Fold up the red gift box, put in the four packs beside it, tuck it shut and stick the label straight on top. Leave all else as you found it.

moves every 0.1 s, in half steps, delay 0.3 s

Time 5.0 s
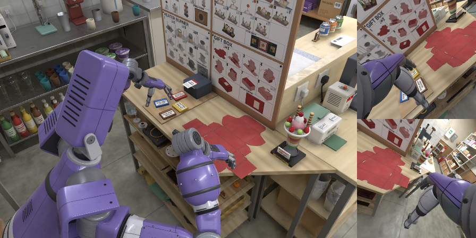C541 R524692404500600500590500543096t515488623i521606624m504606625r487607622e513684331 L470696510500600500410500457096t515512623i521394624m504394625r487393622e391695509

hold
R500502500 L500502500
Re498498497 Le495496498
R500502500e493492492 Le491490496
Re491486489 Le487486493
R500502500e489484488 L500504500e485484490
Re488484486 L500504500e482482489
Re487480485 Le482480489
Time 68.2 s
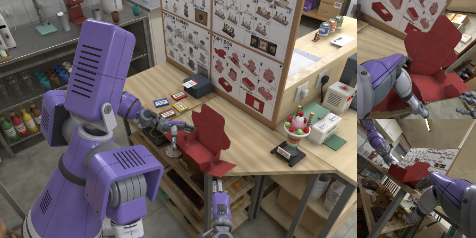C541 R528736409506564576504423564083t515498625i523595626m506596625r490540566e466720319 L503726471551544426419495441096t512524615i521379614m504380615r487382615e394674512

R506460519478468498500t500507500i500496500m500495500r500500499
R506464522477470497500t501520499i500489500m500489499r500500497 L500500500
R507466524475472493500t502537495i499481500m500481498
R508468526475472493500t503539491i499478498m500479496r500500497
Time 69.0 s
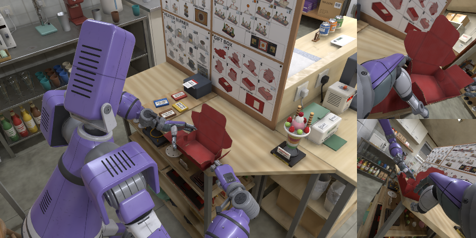C541 R529719417483585550472447580016t517541620i523571625m506571622r490540562e503705321 L502726471551544426419495441096t512525615i521379614m504380615r487382615e394674512

R499474539480472488500
R495480544486478492500
R490486543490486494500
R490494531495492496500
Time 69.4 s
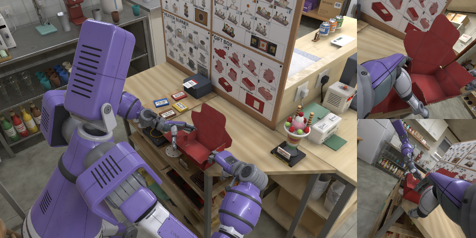C541 R530714424481593531451464580060t515510624i524584625m506584625r490540566e517699334 L502726471551544426419495441096t512525615i521380614m504380615r487382615e394674512

R495496519499494498500
R498498508500498500500
Li501500500
hold
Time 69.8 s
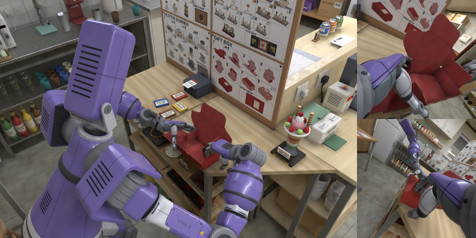C541 R528712431483596523442471577060t515509624i524585625m506584625r490540566e521698343 L502726471551544426419495441096t512525615i521380614m504380615r487382615e394674512

hold
hold
hold
Rm500501501 Li500500501
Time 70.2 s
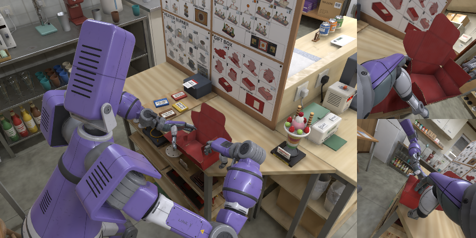C541 R528711431482596523442471576060t515509624i524585625m506584625r490540566e521698344 L502726471551544426419495441096t512525615i521379613m504380615r487382615e394674512

R497500499
hold
Rm500501500
hold
R501500502t500501500i500499500m500500499
R505502509500496500500t501504500i500498500m500498499
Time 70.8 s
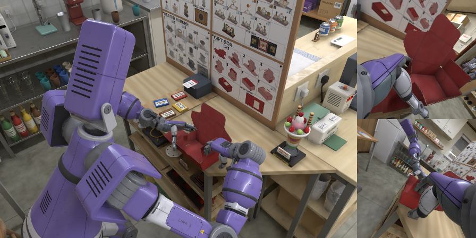C541 R528711431482596523442471576061t515509624i524585625m506584626r490540566e521698344 L502726471551544426419495441096t512525615i521379614m504380615r487382615e394674512

R508502518501492502500t501508500i500496500m500496499r500500498 Li499501500
R502504524502494503500t501512499i500494500m500494499r500500497
R490506526t500511499i500493500m500494500r500500497
R482512521499500498500t499497500i500499500m500501501r500500499 Li500501500
R481514520498500497500t499495500i500501500m500502501r500500503
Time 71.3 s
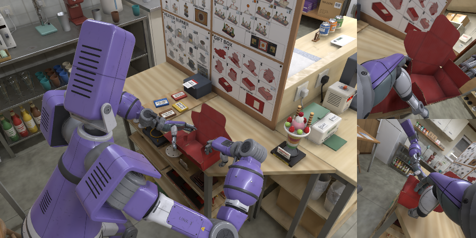C541 R528712434480595523440470574049t516516624i524581625m506579624r490540564e522699348 L502726471551544426419495441096t512525615i520379614m504380615r487382615e394674512

R485516518495500496500t500495501i500502500r500500503
R488516516494500494500t500500501i500500501m500499500
R489516513492500493500t500503500i500499500 Li501500500
R491516512491500492500t501508499i500496500m500496500r500500498
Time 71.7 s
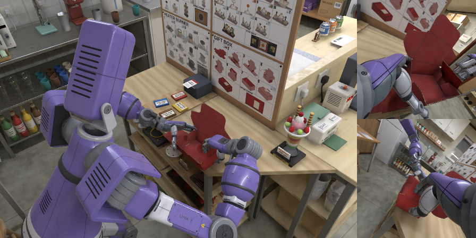C541 R525714439482596522439472574047t515516624i524577625m506579625r490540566e521700351 L502726471551544426419495441096t512525615i520380614m504380615r487382615e394674512

R492514509490500490500t501513498i500494499m500494499r500500497
R493514508488500491500t501511498i500494499m500494499r500500497
R493516508488500491500t500508498i500495499m500495499r500500497 L502500499
R492516509488500491500t500505499i500496500m500496500r500500497 L503500496500498500500
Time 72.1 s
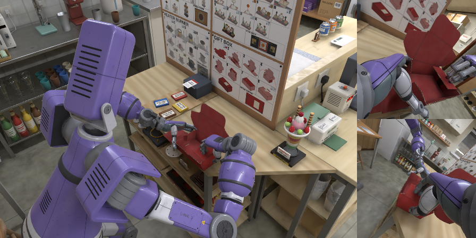C541 R523717441488598516438480576036t516523624i524573625m506574625r490540564e522700353 L502726471551544426419495441096t512525615i521380614m504380615r487382615e394674512

R495516507491500492500t499499501i500499501m500499501r500500497 L503500496
R499516503492500493500r500501497 L503500496
R500516500492500493500t500501500i500499500m500499500 L503500498
R501512497492500493500t500504500i500498500m500498500r500501500 L504500495500498500500
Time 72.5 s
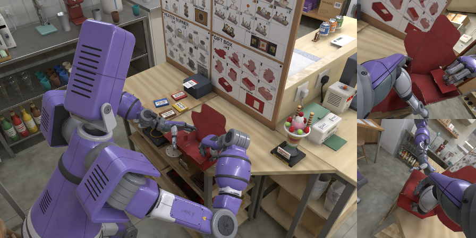C541 R522720442494600508437490577024t516530623i523568625m506569624r490540561e522699356 L503726471552544427420495440096t512525615i521379613m504380615r487382615e394674512

R503510496494500494500 Li500500501
R503510496495500496500i500498500m500498500 L503502496
R503512496496500497500t501504499i500498500m500498500 L503502498t501500500i500501501
R503512496496500497500
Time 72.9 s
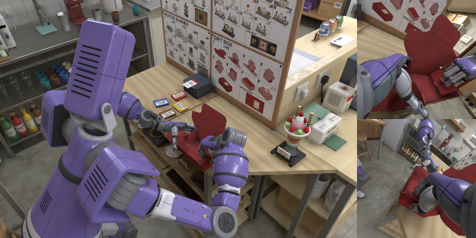C541 R522723442498600502437497577023t515530623i523567625m506568624r490541559e523699357 L503726470553544427421495440096t511525615i521379613m504380615r487382615e395674513

R503514496 Li500502501
R503516496 Li500502501
R503520496497492499500
R503524498497482499500 Lt501499500i500502501
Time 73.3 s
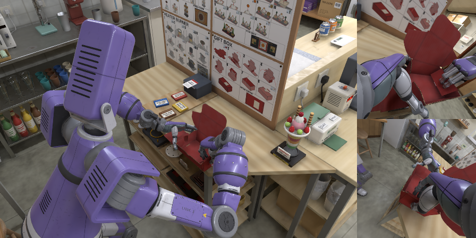C541 R523723441500600501437500577021t516531623i524566625m506567624r490542560e523698358 L503726470553543427421495439096t512525615i521378614m504380615r487382615e395674513

R502522499497482499500 Li500502501
hold
Li500502501
Lt501499500
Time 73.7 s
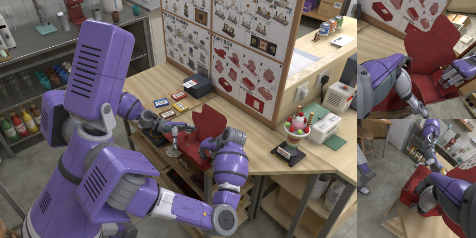C541 R523725442500600500430500571023t517530623i524567625m506568624r490542560e523698360 L503726470553543427421495440096t512524615i521379614m504380615r487382615e395674513

Lt504500501i500499500m500499501r500501501
R503516496 Lt503501500i500498499m500505504r500507504
R504516495 L502500499t503502500m500511508r500513506
L503500496500502500500t502501500m500512508
Lm500512506r500499500
R503516496t498505499 L503500496t502496502i500502501m500498498r500495498
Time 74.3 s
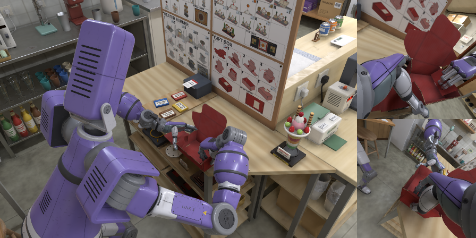C541 R523725442500600500430500571023t517529623i524568625m506568624r490542560e523698360 L503726470553543427421495440096t513525615i521377613m504382618r487387618e395674513

L503500494t501492504i500504502m500498497
L504500495498502501500t502488505i500506503m500501498
Lt502492503m500504500
L503502498t503491503i500507504m500506502r500503501
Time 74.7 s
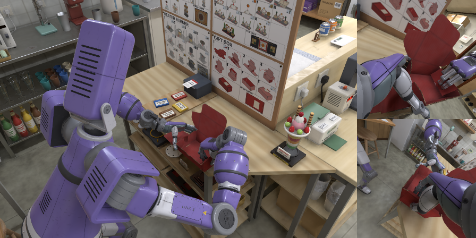C541 R523725442500600500429500571024t516529623i524568625m506568624r490542560e523698360 L503726470552543427420495440096t513524616i521378613m504387622r487387619e395674512

Lt503492503
hold
hold
hold
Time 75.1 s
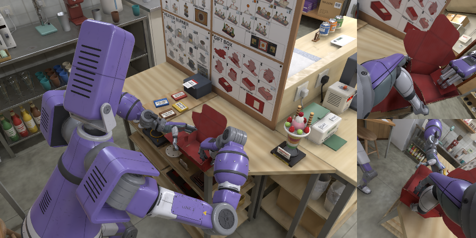C541 R523725442500600500430500571024t516529624i524568625m506568624r490542560e523698360 L503726469552543426420495440096t513521617i521379614m504387622r487389619e395674512

L503500498
L504500500
L506502499
L506502499
hold
Rt499507498i500497499 L503500498501500502500t504494503i499506503m500506501
Rt499508498i500496499m500498500r500500499
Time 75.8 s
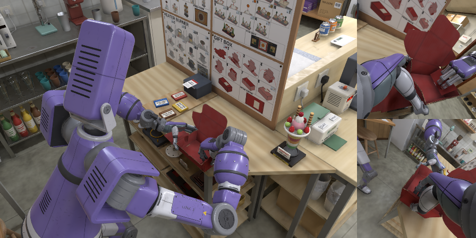C541 R523725442500600500430500571024t516529624i524568625m506568624r490542560e523698360 L504726470552543426420495441096t513520618i521379614m504388622r487389619e395675512

Rt499510498m500497500
Ri499495500r500501498
Rt499508498i500496500
R499510503t500503499i500499500m500499500r500500501
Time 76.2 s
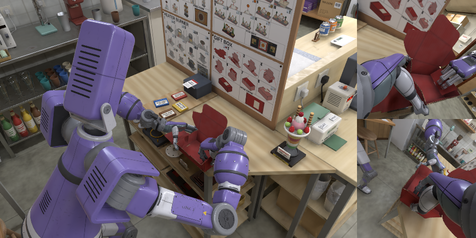C541 R523725441500600500430500571024t516529623i524567625m506568625r490542559e523698360 L504726470552544426419496441096t513522617i521380614m504388622r487389619e396674512

R496506509t500501500
R496502509t500500499i500501500m500501500
R495498507t499503500m500501500 L503502498
R497498506t499503499m500502500 L503502496498498501500
R496496505t499501500i500504500m500504500 L503502496t501494502m500504502
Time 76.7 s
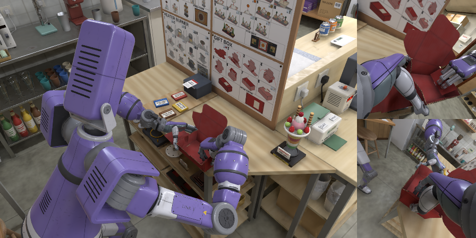C541 R523725442500600499430501571027t517525624i524567625m506567625r490542559e523698361 L504726470552544426419496441096t513522617i521380614m504388622r487389619e396674512

Rt500500499i500506500m500505500 Lm500503502
Ri500506500 L503502496501498502500t500496501i501501501
Rt500503499i500504500 Lt500496501i501502501m500505501
Rt500505499i500501500 L503500496500498500500t500496501i501502502m500505501
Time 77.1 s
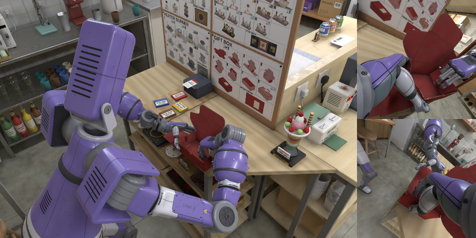C541 R522725443501600499429501571034t516522624i524570625m506570625r490542559e523698362 L504726469552543426420495440096t515516620i520385617m504392623r487389619e396674512

Rt500506499i500498500
Rt500507499i500497500
Lt500498501i500502501m500505502
Rt500508499 Lt500498501
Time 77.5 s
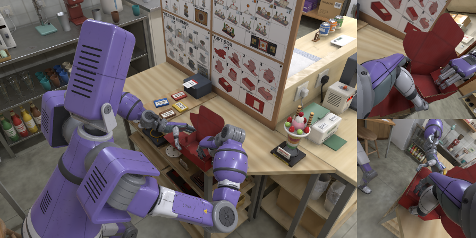C541 R522725443501600499429501571040t516519624i524575625m506573625r490542559e523698362 L505726469553544427421495439096t514512621i521386618m504394624r487389619e397674513

Rt500509498i500498500 Lt500496502i500503502m500506502
Rt500510498 Lt500496502
R499500503 Lt500495502m500507502
Rt499510498 Lt500494502
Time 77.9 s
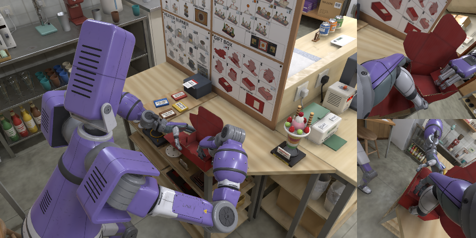C541 R522725443501600499429501571038t516520624i524573625m506573625r490542559e523698361 L505726469553544427421495439096t514511621i521388619m504394625r487389619e397674513

Rt499511498i500499499 Lm500507501
Lt500494502i501502501m500508501
Rt499512498i500499499
Ri500499500
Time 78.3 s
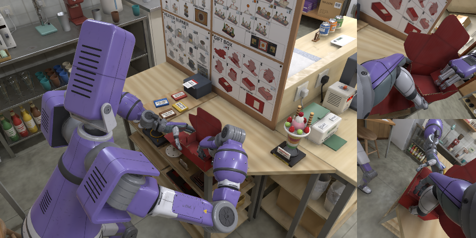C541 R522725443501600499429501571037t516521624i524572625m506573625r490542559e523698362 L505725469553544427421495439096t513512622i520389620m504394626r487389619e397674513

R500500500501498502500t499503500i500501501r500498507 Lt500496501i500501500m500504501
R503500498501496502500t499506500i499499501m500498500r500499506 Lt500499500i499500500m500499500
R507502496t500510499i499496500m500495499r500500501 Lt501500499i500499499r500499499
R507504496502498499500t500512498i499495499r500500497 Lt501502499i500498499m500499499r500498499
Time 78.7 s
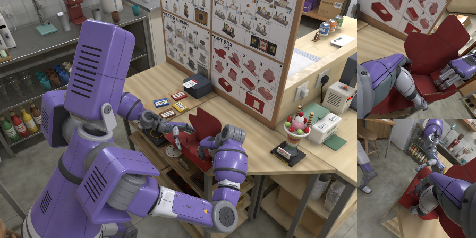C541 R522725443501600499429501571036t516522624i524572624m506573625r490542560e523698361 L505726469553544427421495439096t513513622i521389621m504394626r487389619e397674513

R506506494t500512498i500493499m500494499r500500497 Lt501503498i500497498m500498498r500497498
R504506495i500494499r500500497 Lt500503499i500497498
R504506495i500494499m500496499 Lr500499500
R504506495t499506499i500494499m500497500r500501497 Li500499499
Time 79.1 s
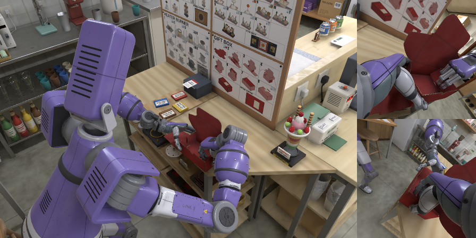C541 R523725442500600500428501569027t517527624i523569625m506569624r490541562e523698361 L505726469553544427421495439096t513514621i521387619m504392625r487388618e397674513

R504506495t499506499m500497500r500501497
R503504496i500496499m500497500 Li500499500r500501500
R503502496t500505499i499496500m500497500r500501498
Rt500505499i499496500m500497500
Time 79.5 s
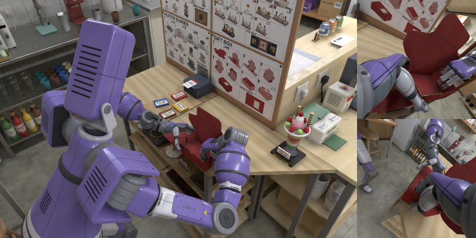C541 R524727441500600500428501569016t516533623i523564624m506564623r490541559e523698360 L505726469553544427421495439096t513516620i520385617m504390624r487386618e397674513

R502502499i499495499r500501499
Rt500505499i500495499m500497500 Li501501500
R500500500
Rt501505499
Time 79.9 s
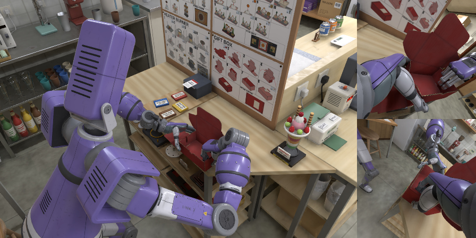C541 R525727440500600500428500569009t515537622i523561624m506560623r490543556e523698359 L505726469553544427421495439096t513516620i520383617m504390624r487387618e397674513

Ri500497499m500498499 Lt501499500
Rt500502500i500499500m500499500 Li500501501
Rt500499501m500501501
R502500499t501508498i499495499m499497500r500499502
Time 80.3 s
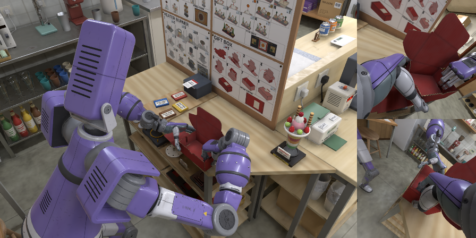C541 R525727440500600500428500569004t515539622i523558624m506558623r490543556e523698359 L505726469553544427421495439096t513517620i521384617m504390624r487387618e397674513

R503500498t502521491i498488496m499491496
R503500496t504532482i497483492m499485492r500500501
R501498497i497483492r500501499 Li499500500
Rt504531483i497481491m499485492 Lt499500500
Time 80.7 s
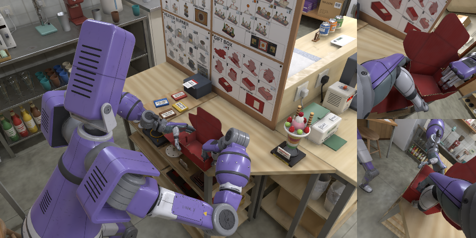C541 R525727440500600500428500569003t516539623i523557624m506556624r490542557e523698359 L505726469553544427421495439096t514516620i521385618m504390624r487387618e397674513

R500496500
Rt504531483r500500499
hold
hold
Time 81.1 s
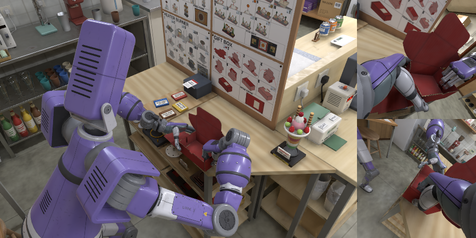C541 R525727440500600500428500569000t516541622i525556624m507555623r490543557e523698359 L505726469553544427421495439096t513516620i520385618m504390624r487387618e397674513

R502508499501498502500t502527487i495486494m498489494
R502516499502498503500t501523489i495488495m498491495 Li501500500
R500518500502500503500t501520491m498492496
R500520500502500503500t501518492i497489495m498493496
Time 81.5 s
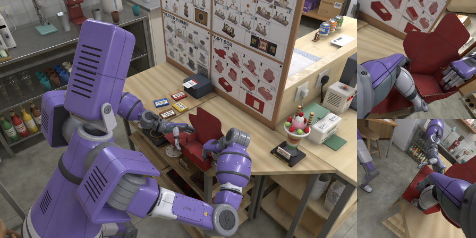C541 R526727440500600500428500569000t517540623i525556624m507555623r490543556e523698359 L505726469553544427421495439096t513516620i520385618m504390624r487387618e397674513

R501524502t501516494i498489496m499493497 L501502502
R501526502t501517493i499492497m500494497 Lt500501500m500499500
R501530502i499493498m500495498 Lt501502499m500496498r500499500
R502532499t501517494 Lt502503499i500501501
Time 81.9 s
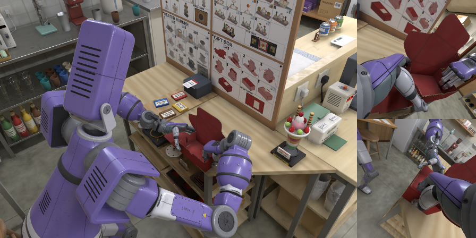C541 R525727440498600503427497569000t517540622i523556624m506554623r490543555e523699358 L504726469553544427421495439096t513516620i521385618m504390624r487387618e397674513

Rt501516494 Lm500497498
Lt501502500i500502502
hold
Ri498494498
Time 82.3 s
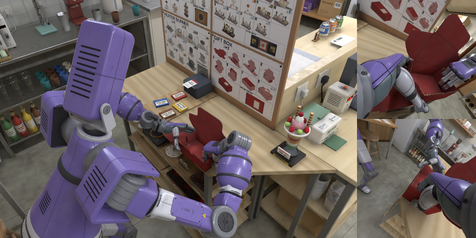C541 R525728440498600503427497569001t517539623i524556624m506554623r490543555e523699358 L504726469553544427421495439096t514518619i521385619m504387622r487386618e397674513

Rt500516494m500496498 Li500502501
hold
Li500503501
hold
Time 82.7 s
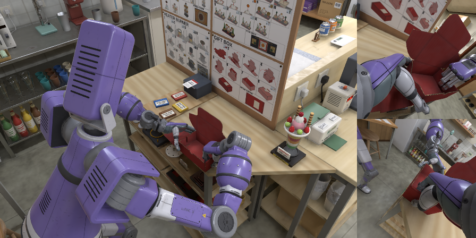C541 R525728440499600503427497569001t517539623i523556624m506554623r490543555e523699358 L504726469553544427421495439096t514520619i521386619m504386621r487386618e397674513

R500522500 Lt500502498i500500499m500497498r500497498
R500510500 Lt502508495i500492494m500492494r500491494
R500500500 L498498505t500511494i500488491m500490493r500489492
R501498502 L483488523t497508495
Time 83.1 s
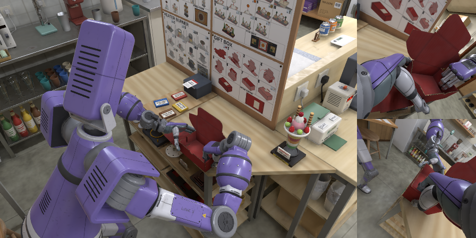C541 R525728440499600503427497569001t517539623i523556624m507554623r490543555e523699358 L504726469553544427421495439096t515520619i521387620m504386621r487385617e397674513

L464478541t499504497i500496497m500496497
L447468548
R497500499 L436460550
R494500497500504500500 L427458546503502498500
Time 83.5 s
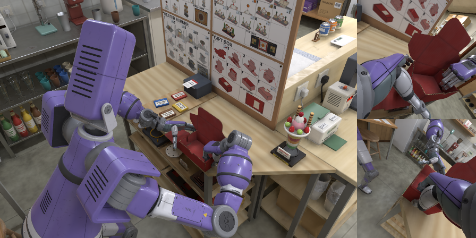C541 R526728440498600502428497569002t517540623i523557625m507555623r490543556e523699358 L501724473553544427421495439096t513530613i521376611m504376614r487375609e391672513

R492500493500506500500 L425462538511502496500
R491500492 L440482520519504494500
R492502493500504500500 L461500504523504492500
R493502495500504500500t501514495i499492497m499494498 L471510498525504491500
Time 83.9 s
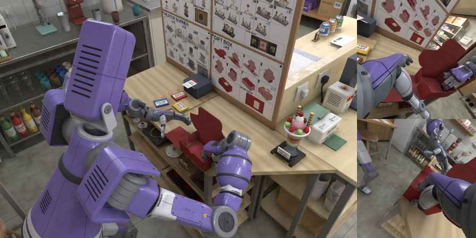C541 R524728439498600502429497570002t517540623i523557625m507555623r490543556e522699357 L486715483553546429421498439096t515531612i521376612m504375613r487374609e372667509

R493502495500504500500 L476510498522504490500
R492500493501504502500 L477510499520504491500
R493500495t501512496i499494498m500495498 L477510497520504491500
Rt500504498i500498499m500498499 L476512498523504492500
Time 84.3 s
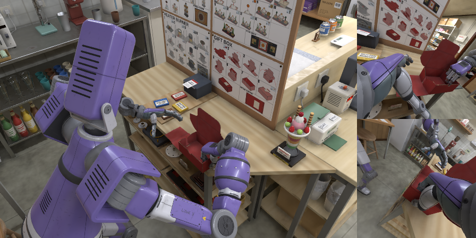C541 R523728438498600502431497572002t516540623i523557625m506555624r490543556e522700355 L479716484554554436419514443096t515531612i521376612m504375613r487374609e363669504

Rt500499500i500501500m500501500 L471516498526504490500
Rt500499500i500501500 L469516497528504489500
R499500498t500499500i500502500m500502500 L463518496532504487500
Rt500498500i500502500m500503500 L461516497533504486500
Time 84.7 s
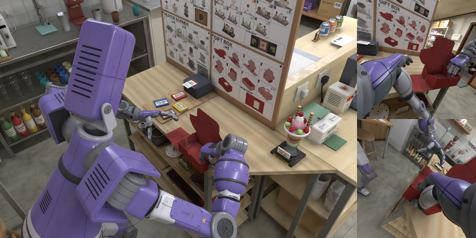C541 R522728437498600503432497573004t517538623i523558625m506556624r490543556e521700353 L474719483556561444419528449096t515531612i521376612m504375613r487374609e357674499

R500500500t500494500i500505500m500506500r500500501 L458518498536506487500
Rt499488501i500510500m500511501r500498505 L460520497536506487500
Rt499484501i500514500m500515501r500499505 L460522497536506487500e465552414
R500484500t499487501i501511500m500512501r500499505 L461522497536504487500e473548412
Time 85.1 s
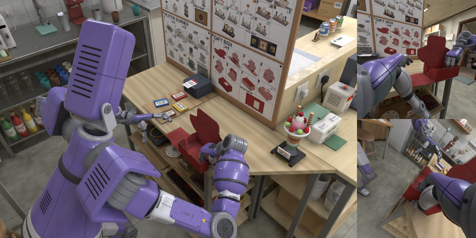C541 R522728437498600503432496573010t517535623i523561625m506559624r490543556e521700353 L466723483561567458421547461096t515531612i521376612m504375613r487374609e347684485

R500444500r500499505 L463522496534504488500e483550409
R493416513499504498500r500499505e524466519 L469526497534506488500
R476430539496512497500m500501500r500499504 L477536497536506487500
R465470556494516497500t500499500 L487544498534506488500
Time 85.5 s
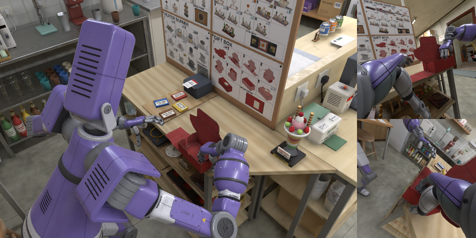C541 R522723437498600503432496573040t515520625i524575625m506574625r490541562e523698354 L458727483567570474425563478096t515531612i521376612m504375613r487374609e341695466

R471528546496512497500 L496546497531506490500
R483568528499508498500 L499540498525504491500
R494584510 L501528497517502493500
R497576502 L501516497510502497500
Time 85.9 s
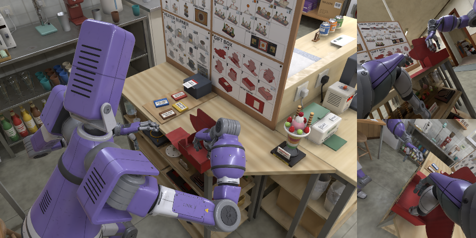C541 R516716446500600500439500579042t515519625i524575625m506575625r490540566e524696362 L454736483572568489431572499096t515531612i521376612m504375613r487374609e345707450

R500552500 L500506500
R500528500
R502514499
R501516497
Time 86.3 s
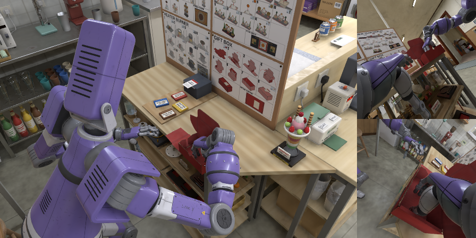C541 R516731447500600500440500580042t515518625i524575625m506575625r490540566e520702361 L455740483574567493434574506096t515531612i521376612m504375613r487374609e348710446

hold
Rt499501500
hold
Ri500501501m500501501
Rt498501500 Li500500501
Lt500497502i501504504m500502502r500506503
Lt504492506i502510509m501507506r500532508
Lt500486509i502514510m502514509r501573489
